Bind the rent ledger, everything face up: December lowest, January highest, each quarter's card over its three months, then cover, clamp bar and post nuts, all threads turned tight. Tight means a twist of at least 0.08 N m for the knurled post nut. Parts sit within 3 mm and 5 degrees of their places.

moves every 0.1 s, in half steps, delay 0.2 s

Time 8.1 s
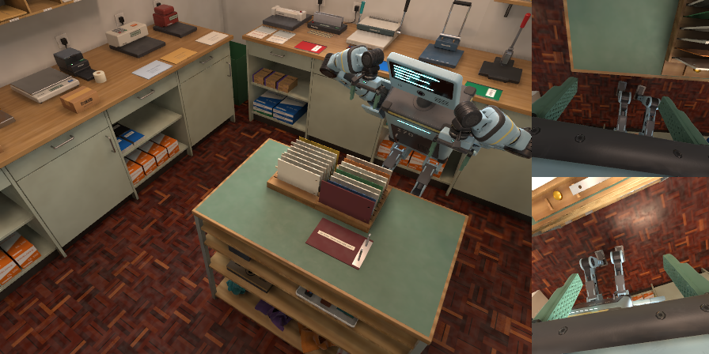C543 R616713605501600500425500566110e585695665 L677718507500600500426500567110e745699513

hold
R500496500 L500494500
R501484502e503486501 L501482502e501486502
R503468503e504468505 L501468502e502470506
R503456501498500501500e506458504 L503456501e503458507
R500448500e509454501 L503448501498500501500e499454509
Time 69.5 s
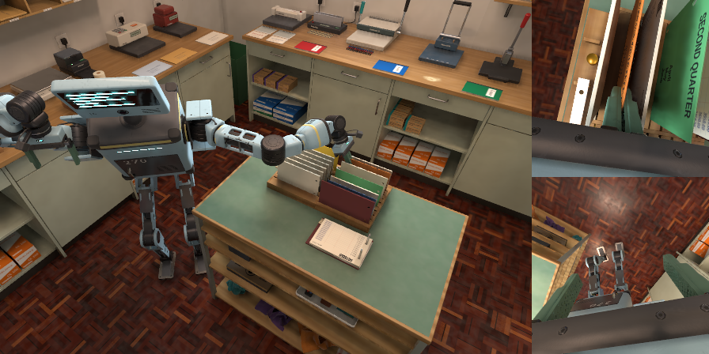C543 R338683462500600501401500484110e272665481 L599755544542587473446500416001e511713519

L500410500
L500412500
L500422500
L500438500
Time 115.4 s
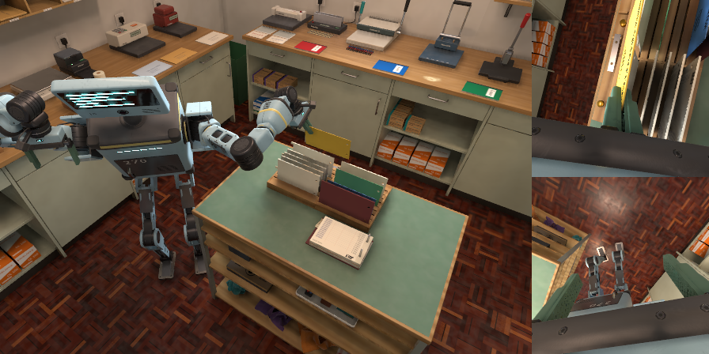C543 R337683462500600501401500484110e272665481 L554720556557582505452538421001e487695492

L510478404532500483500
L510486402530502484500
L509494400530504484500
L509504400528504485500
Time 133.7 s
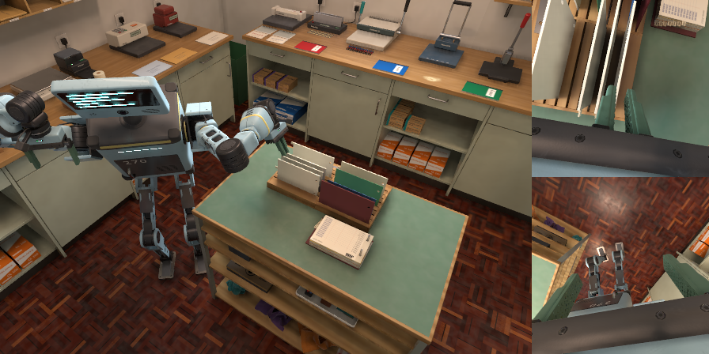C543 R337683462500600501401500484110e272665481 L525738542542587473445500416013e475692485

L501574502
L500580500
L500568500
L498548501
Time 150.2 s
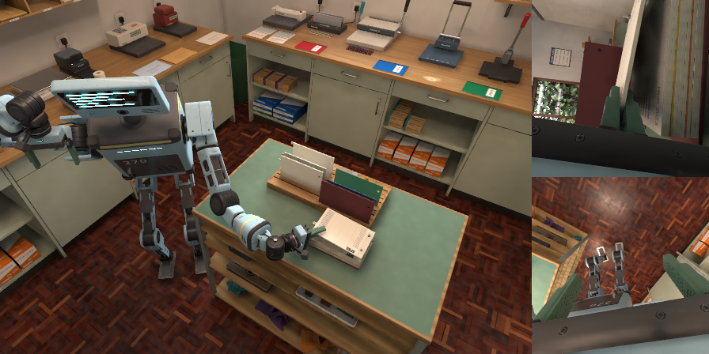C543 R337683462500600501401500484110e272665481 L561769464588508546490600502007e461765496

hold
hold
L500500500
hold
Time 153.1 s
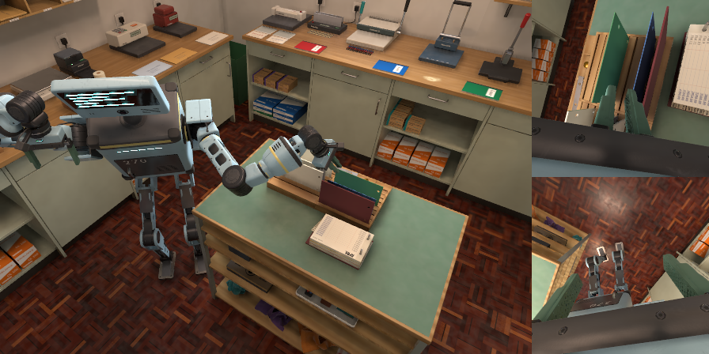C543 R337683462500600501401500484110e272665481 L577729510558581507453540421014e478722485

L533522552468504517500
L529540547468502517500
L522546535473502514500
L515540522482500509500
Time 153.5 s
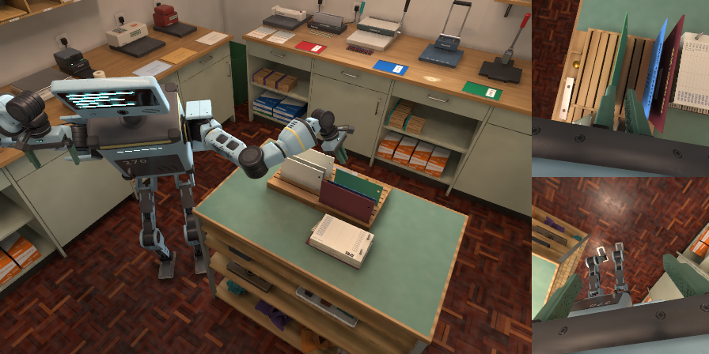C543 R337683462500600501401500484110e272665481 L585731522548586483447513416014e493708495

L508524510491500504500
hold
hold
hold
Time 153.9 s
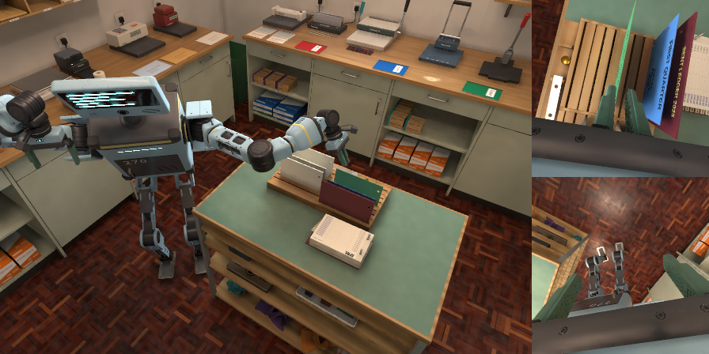C543 R337683462500600501401500484110e272665481 L588738526542586473446500416014e500707503

L498526505
L494554507501500502500
L497574503
L499578503e496530495
L501566502
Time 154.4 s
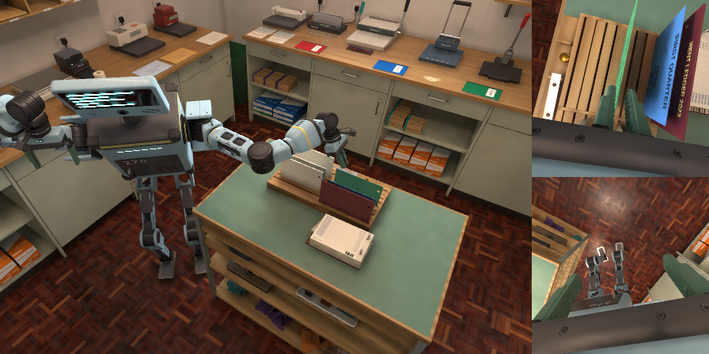C543 R337683462500600501401500484110e272665481 L587744527542587473446500416014e500710502

L500548500
L499526498
hold
hold
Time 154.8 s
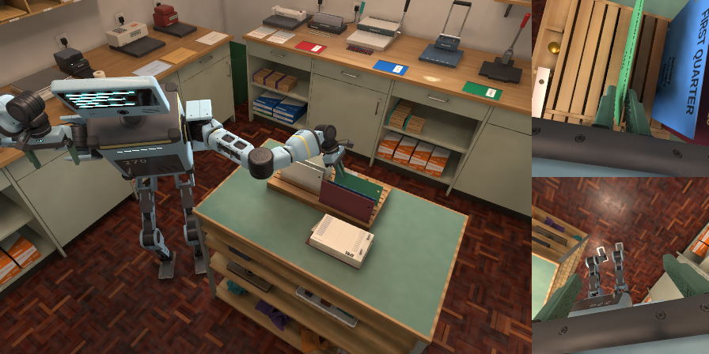C543 R337683462500600501401500484110e272665481 L587758527542587473446500416014e499716502

L500498500500500500486
L500500500
hold
hold
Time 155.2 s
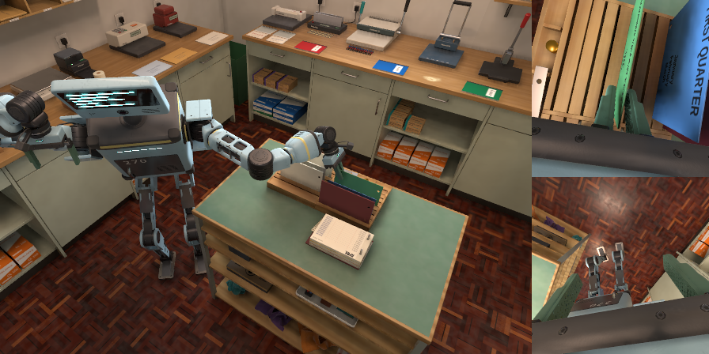C543 R337683462500600501401500484110e272665481 L587759527542587473446500416009e499716501

hold
hold
L500466500
L500432500
L500410500
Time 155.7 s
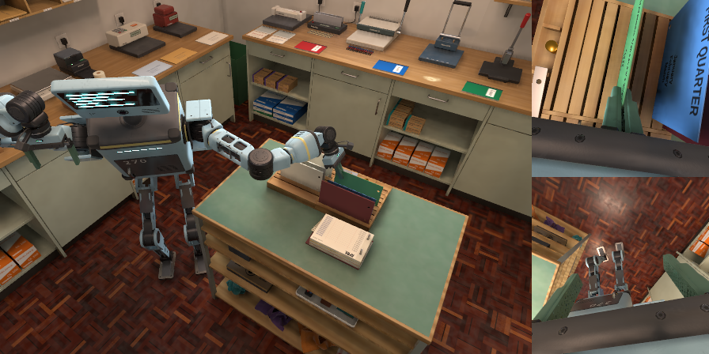C543 R337683462500600501401500484110e272665481 L587758527541587473446500416001e499716501

L500406500e502454506
L501412502e500454506
L501428502e500462506
L500460500
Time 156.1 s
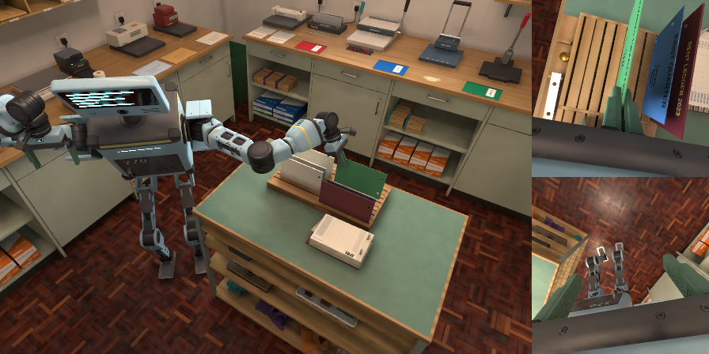C543 R337683462500600501401500484110e272665481 L587739527542587473446500416001e500708502

hold
hold
hold
L500500500
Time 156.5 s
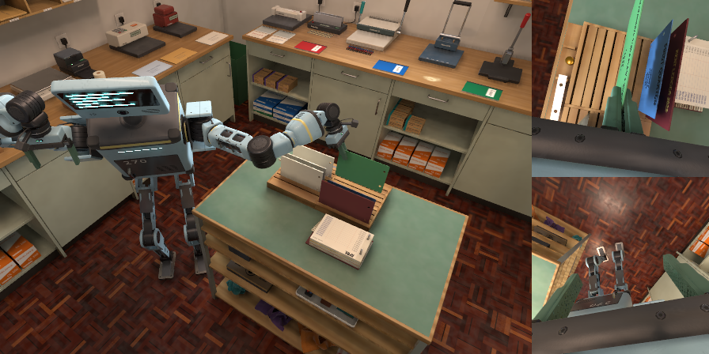C543 R337683462500600501401500484110e272665481 L587732527542587473446500416001e500703504

hold
L496494489505500496500
L488486468516498492500
L481478450525498486500
L475474439530498484500
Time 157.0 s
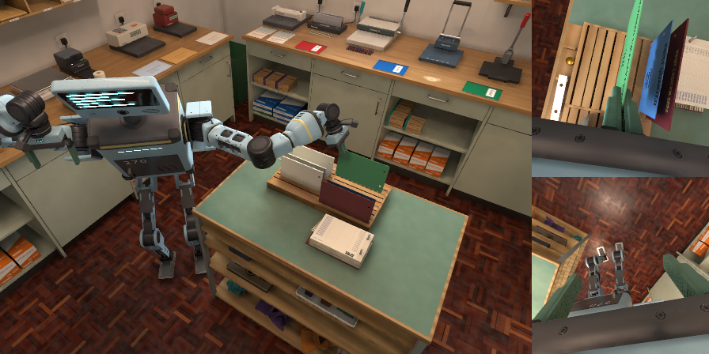C543 R338683462500600501401500484110e272665481 L587731527543587474446501416001e500703503

L474472437532498483500
L473470435532498483500
L473472435532500483500
L474476433532500483500
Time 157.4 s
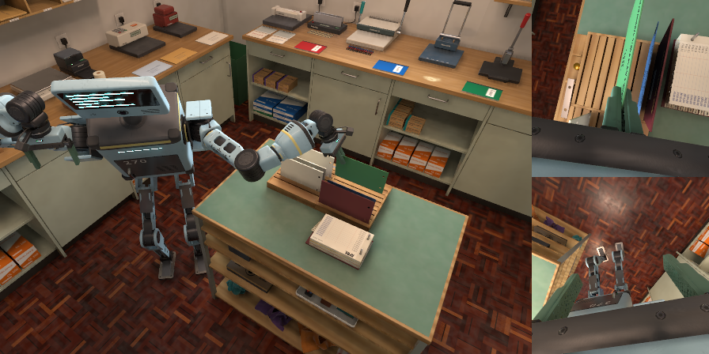C543 R337683462500600501401500484110e272665481 L582726514552585493449525418001e488711491

L474484433532500483500
L472492432531502482500e448546477
L471502430530502482500e450546481
L471510430530504484500
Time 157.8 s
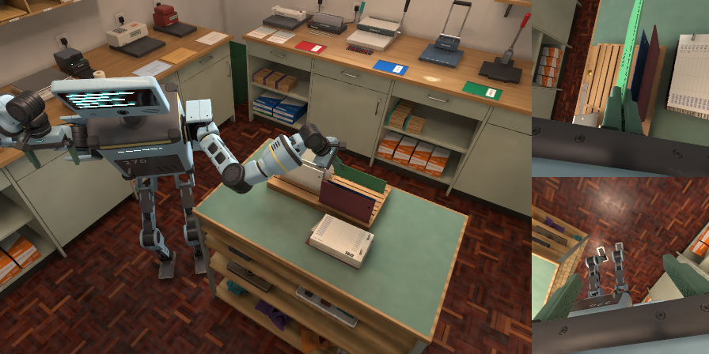C543 R337683462500600501401500484110e272665481 L576721500563577514454551427001e477720484

L471518430532506483500
L473526429532506483500
L474534433532506483500
L475542439532504483500
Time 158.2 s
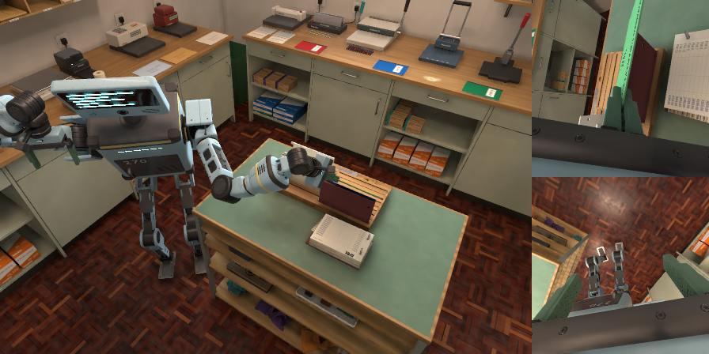C543 R337683462500600501401500484110e272665481 L569723485572563528460572443001e467731481

L478548448530504482500
L484556457530506482500
L487564466532504483500
L490570474532504483500
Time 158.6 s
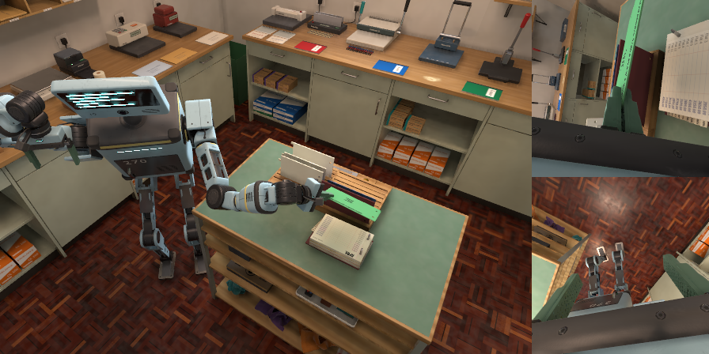C543 R337683462500600501401500484110e272665481 L564732471581545539469588464001e461744483

L493578481530504482500
L496584491530502482500
L500578496528502485500
L501560497522502490500
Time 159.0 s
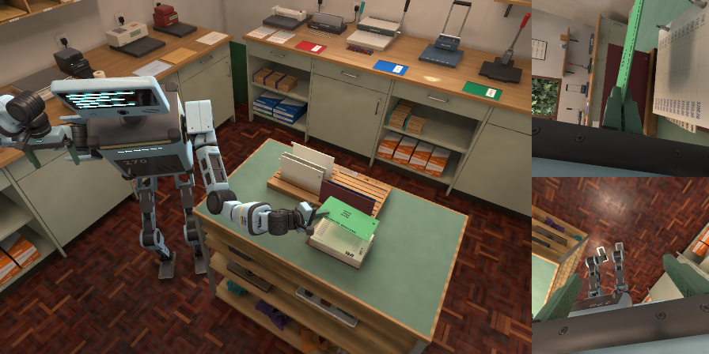C543 R337683462500600501401500484110e272665481 L561747465586524544480597487001e459757490

L500536500512500493500
L498516501
hold
hold
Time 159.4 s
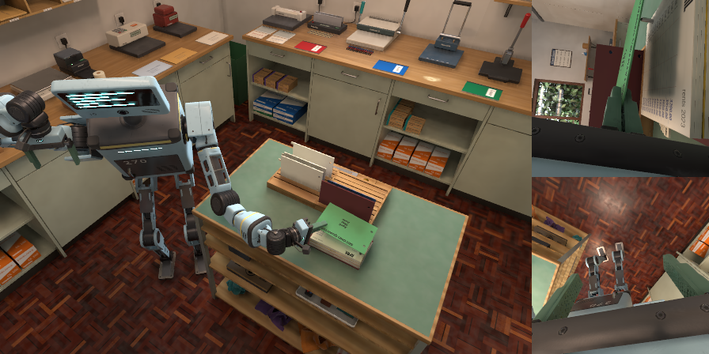C543 R337683462500600501401500484110e272665481 L561760464588508547489599503001e462764496

hold
L497506499
L495512498
L495520498e492502501
L497526499
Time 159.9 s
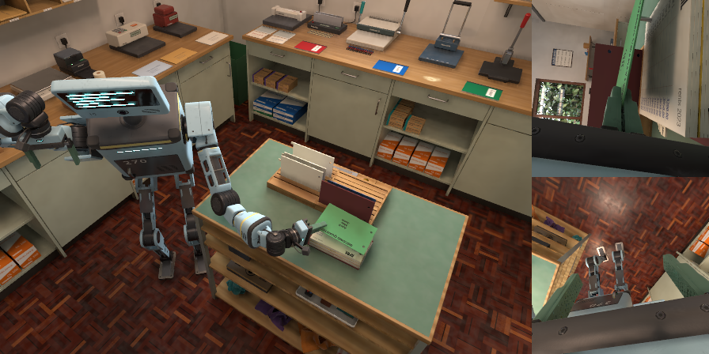C543 R337683462500600501401500484110e272665481 L561761464588508547489599503001e462765496

L499534498
L501536502502500499513
L500524500
hold
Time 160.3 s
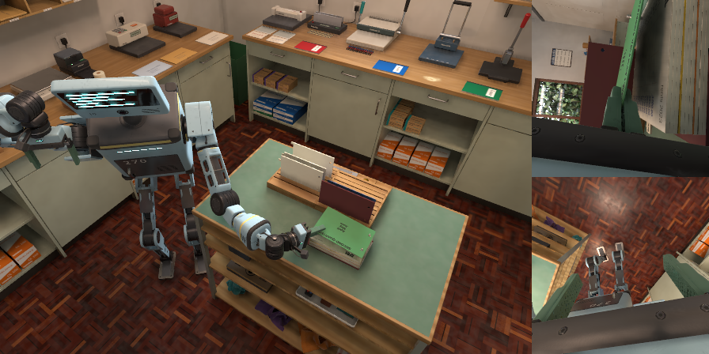C543 R337683462500600501401500484110e272665481 L560767464588508547489599503001e461765496

hold
hold
hold
hold
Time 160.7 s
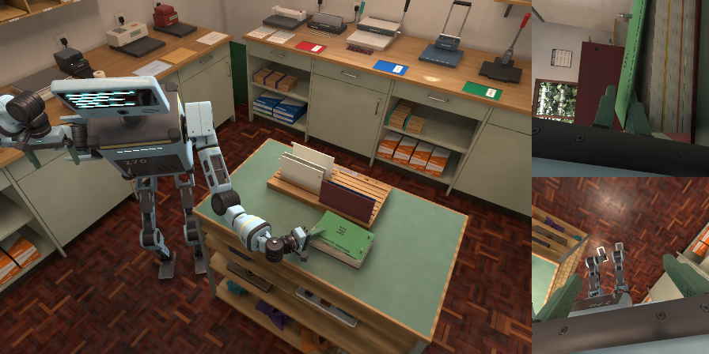C543 R337683462500600501401500484110e272665481 L560770464588508547489599504014e462766497

hold
hold
L470500484
L438500468
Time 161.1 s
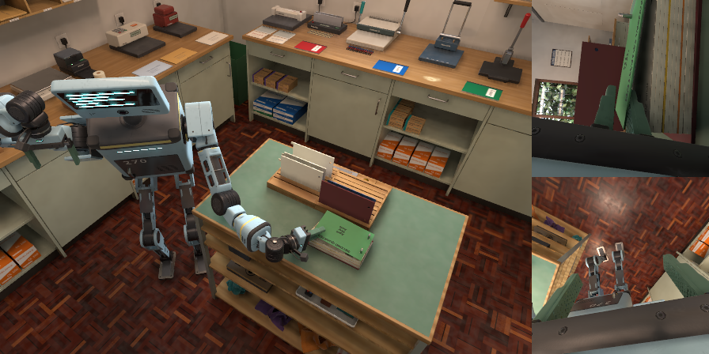C543 R337683462500600501401500484110e272665481 L560770464588508547489599504014e462766497

L420500460
L421496462498500501500
L443474479493500503500
L469446503488498507500e458494486
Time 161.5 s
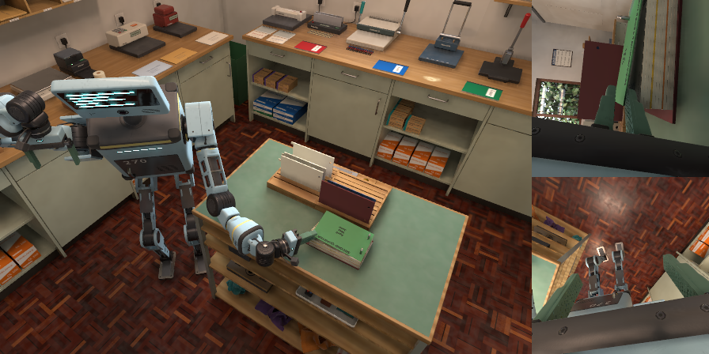C543 R337683462500600501401500484110e272665481 L549770458588508546489599504014e456766495

L486424520483498511500
L493410526479498512500
L497404531479498512500
L498404533479498512500
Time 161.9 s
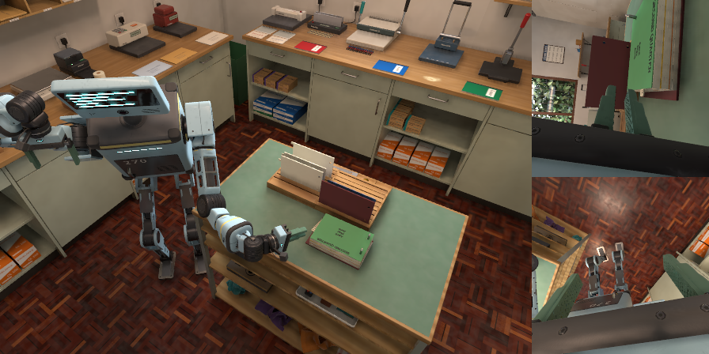C543 R337683462500600501401500484110e272665481 L541759457587516546484599495014e446765492

L494410541475498514500
L492416552473496513500
L492428569473494513500e486456473
L489440579472492515500
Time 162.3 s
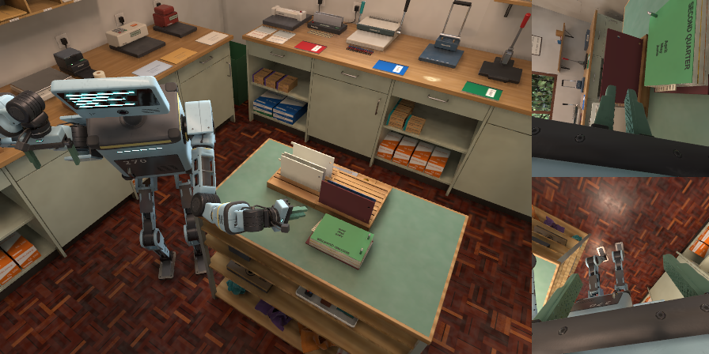C543 R337683462500600501401500484110e272665481 L540739465584533542474594478014e442758486

L490446585472492515500
L489450588472492515500
L487454590472492515500
L487456590470494516500
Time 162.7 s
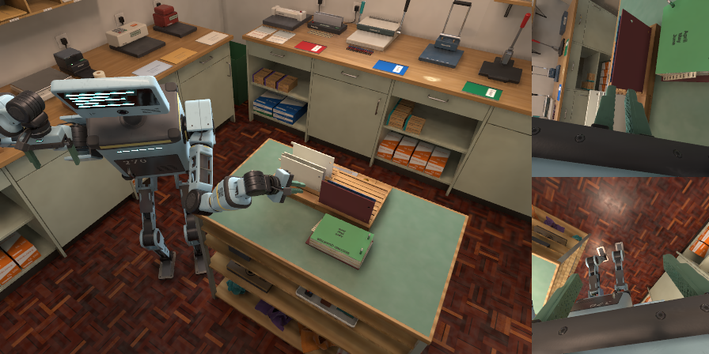C543 R337683462500600501401500484110e272665481 L538725482578550537466584457014e440748481

L488462592470494516500
L489468594470496516500
L488474597470498516500
L486478597470500516500
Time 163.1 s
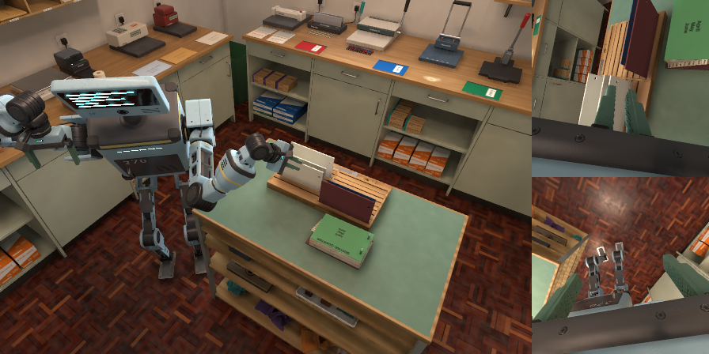C543 R337683462500600501401500484110e272665481 L535715501570567526459567438014e444734476

L487484599472502515500
L487492599472502517500
L488504597470502518500e568392526
L487520590468502517500e557380536
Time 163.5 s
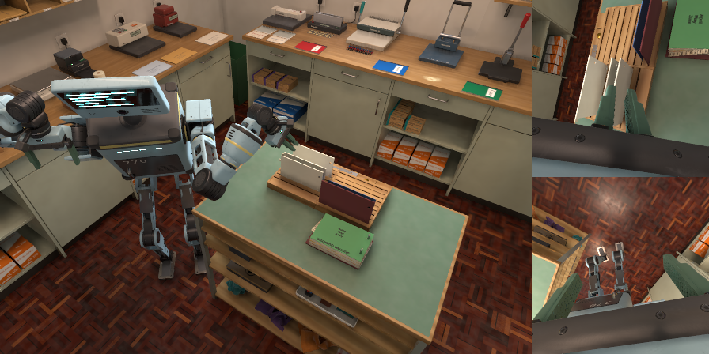C543 R337683462500600501401500484110e272665481 L532710523561579509452546425014e455714475

L489548577470502516500e552400542
L489572560472502515500
L492590540475500514500
L496596523481498512500
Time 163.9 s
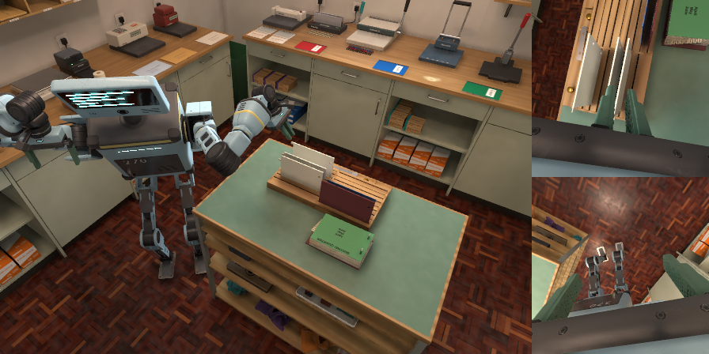C543 R337683462500600501401500484110e272665481 L529715542551585488446521418014e469691483

L496580512486498509500
L497554508490498506500
L498528505
hold
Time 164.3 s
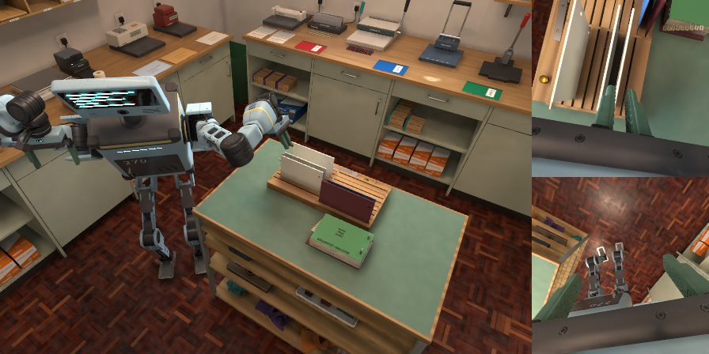C543 R338683462500600501401500484110e272665481 L528734548543587475445503416014e480689489

hold
hold
hold
L504526499
L507554497499502503500
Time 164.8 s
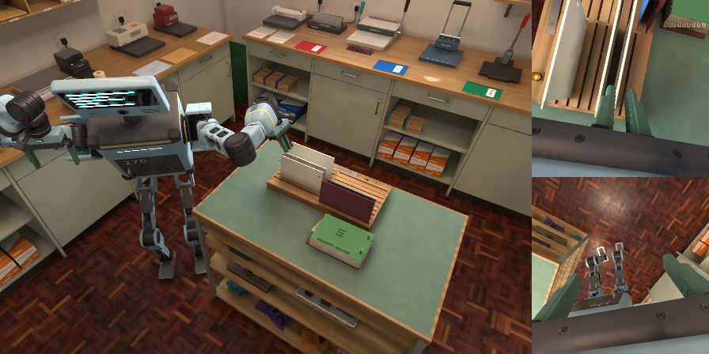C543 R337683462500600501401500484110e272665481 L528738549542587473446500416014e481689490

L506574498
L504580499500500500500
L500568500
L498548501
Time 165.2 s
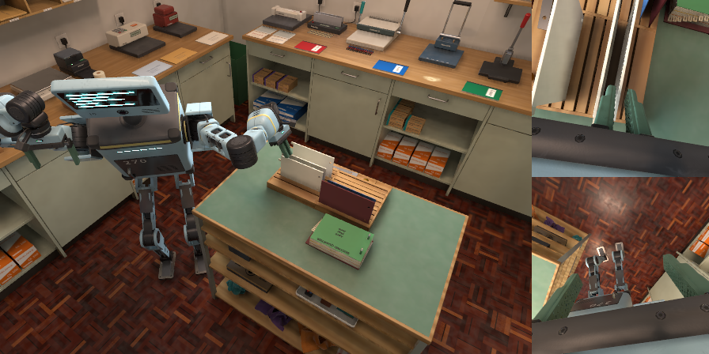C543 R337683462500600501401500484110e272665481 L529748548541587472445499416014e484693491

L498526501
hold
hold
L500498500500500500486
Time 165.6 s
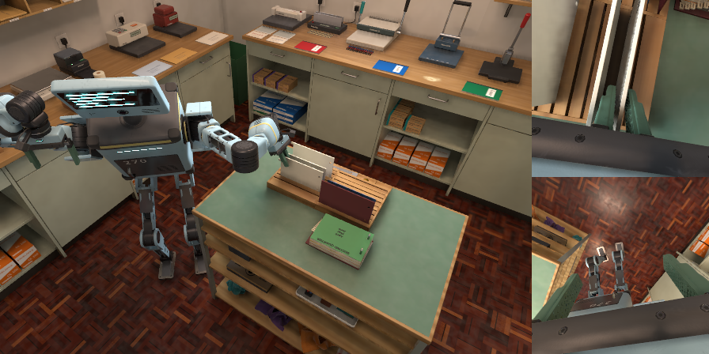C543 R337683462500600501401500484110e272665481 L529759548542587473445500416014e486698491

hold
hold
hold
hold
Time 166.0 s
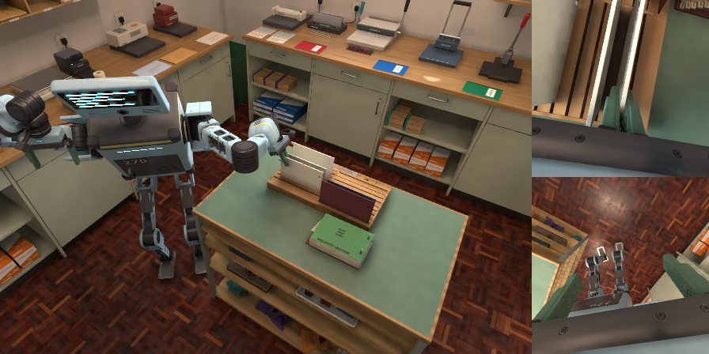C543 R337683462500600501401500484110e272665481 L529759548541587473445500416004e486698491

hold
L500466500
L500430500
L500410500
L500406500
L502412499e487460505
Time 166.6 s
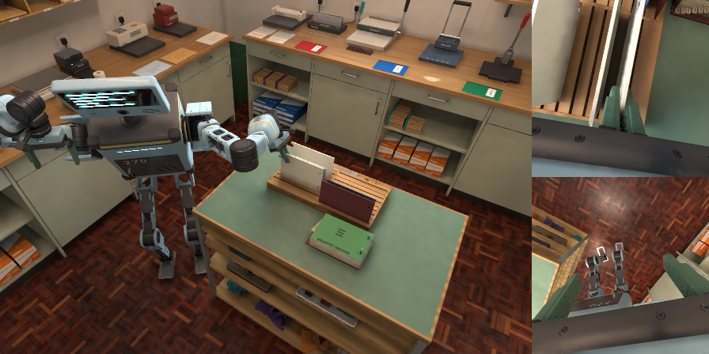C543 R338683462500600501401500484110e272665481 L529752548541587473445500416004e484695490

L502428499e481448505
L500458500e485462506
Le494486502
hold
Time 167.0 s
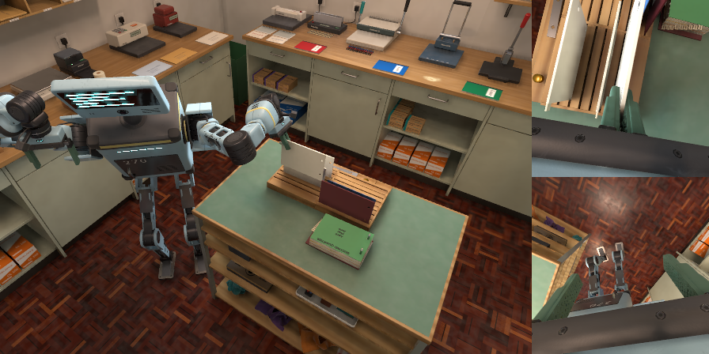C543 R337683462500600501401500484110e272665481 L529733548541587473445500416004e481686491

hold
hold
hold
L510492477510500494500
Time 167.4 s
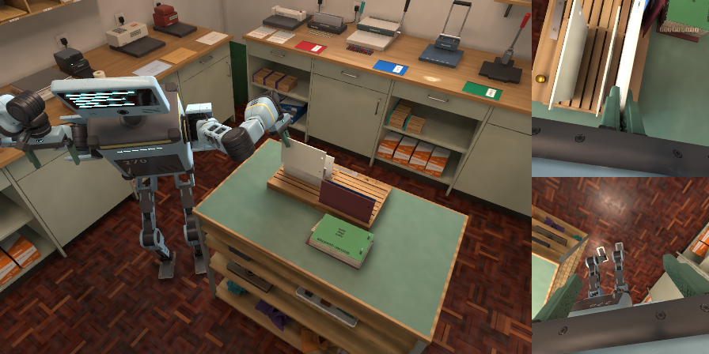C543 R338683462500600501401500484110e272665481 L529732548541587473445500416004e480684491

L521482454521498488500
L523476438528498485500
L526474432530498482500
L529474429531498482500
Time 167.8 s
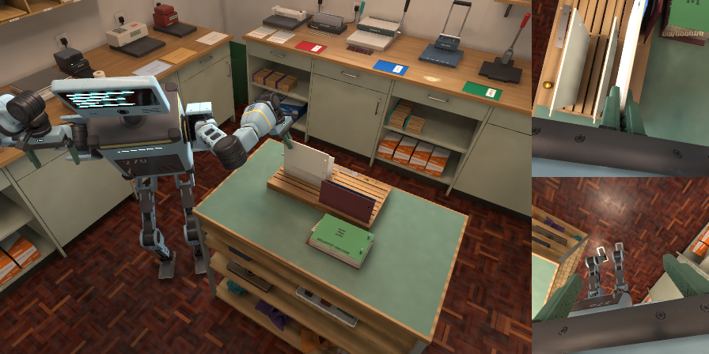C543 R337683462500600501401500484110e272665481 L532729542546587482447512416004e473689485

L529474429531498482500
L528476427531500482500
L528480423531500482500
L530486420531500482500
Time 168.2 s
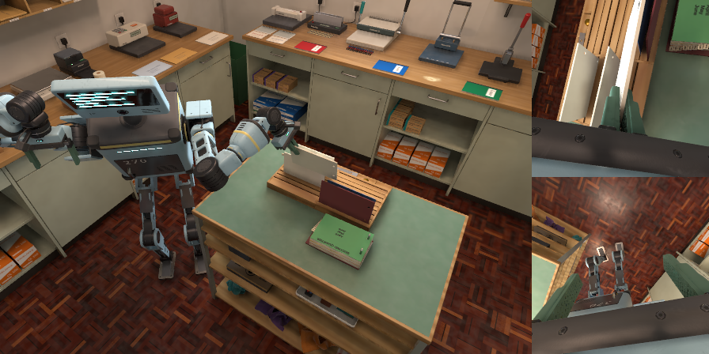C543 R337683462500600501401500484110e272665481 L538724527557582504451538422004e456705476

L531492418532502483500
L533498413532504483500
L533504408531506482500e481560507
L533512406530508482500e486554509
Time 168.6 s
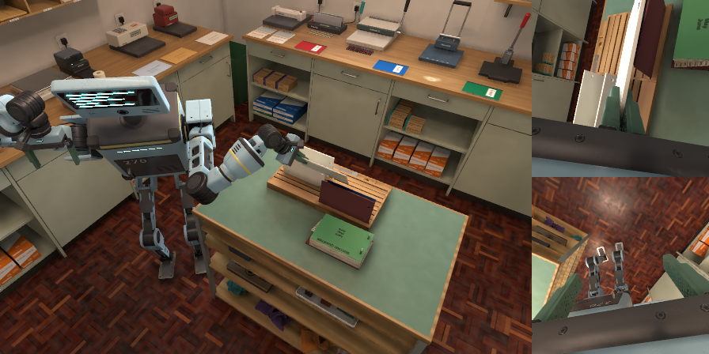C543 R337683462500600501401500484110e272665481 L544721509567571523457562434004e446721474

L533518406530508482500e498552511
L532530411530508482500
L531540418532506483500
L526550428532506483500
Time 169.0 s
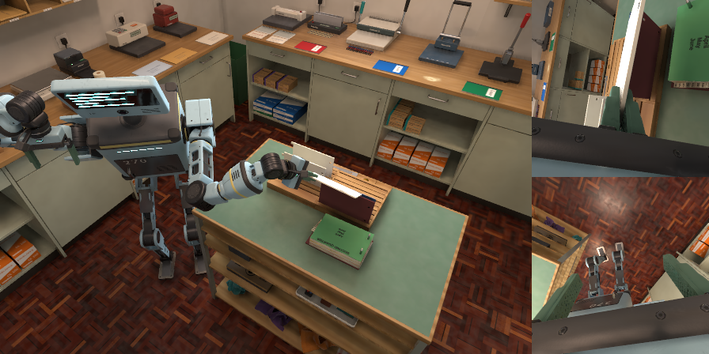C543 R337683462500600501401500484110e272665481 L551725488577554534464581453004e444733476

L521562438531506482500
L518574451531504482500
L514582458531504482500
L512588465530504482500
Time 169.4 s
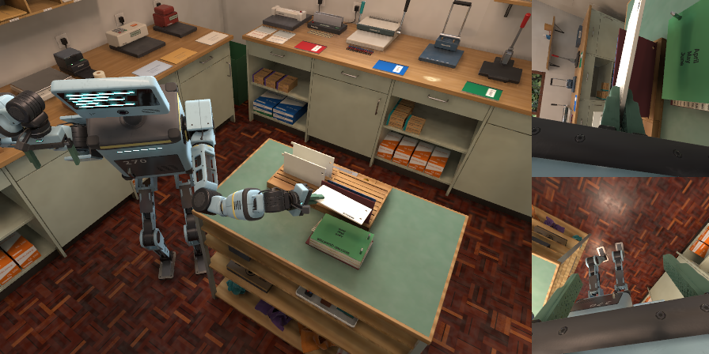C543 R337683462500600501401500484110e272665481 L557737473584534542474593476004e447747481

L511586468528502483500
L510570475525502486500
L507548485518502491500
L503524492
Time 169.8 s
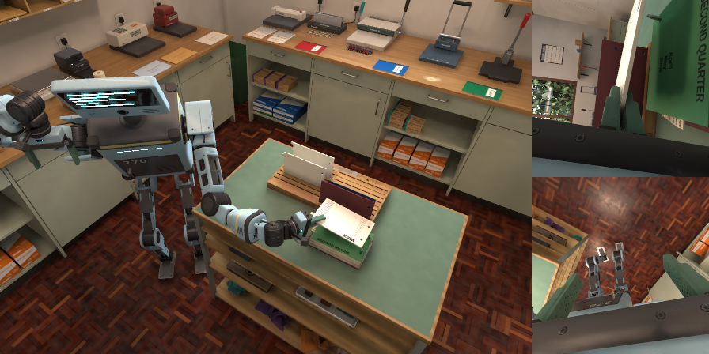C543 R337683462500600501401500484110e272665481 L559756466588513546486599498004e453760490

L499506498501500497500
hold
hold
L504504499
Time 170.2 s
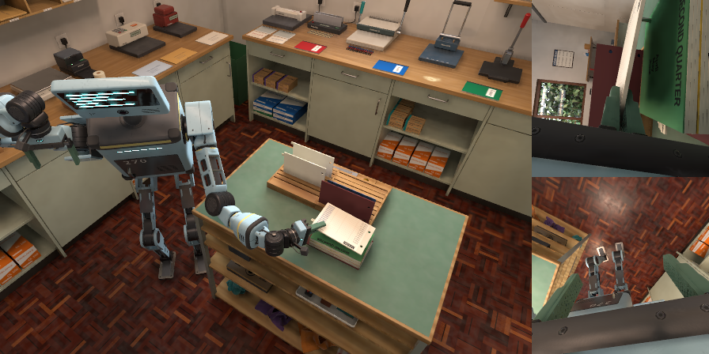C543 R337683462500600501401500484110e272665481 L560760464588507546490599504004e457762492

L508508499
L508512499502498499500
L504516499
L502520499e500498500
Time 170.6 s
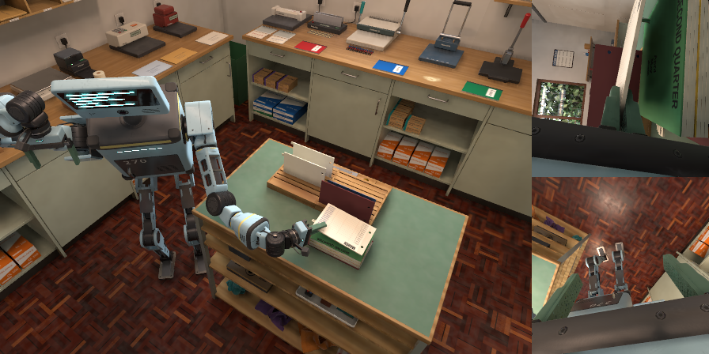C543 R337683462500600501401500484110e272665481 L561762464588507546490599504004e458762493

L501522502
L498526501
L500528500500500500510
L500518500
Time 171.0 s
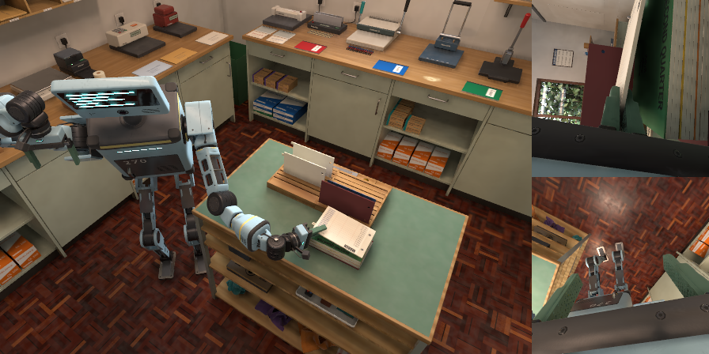C543 R337683462500600501401500484110e272665481 L561766464588507547490599504004e459762493

hold
hold
hold
hold
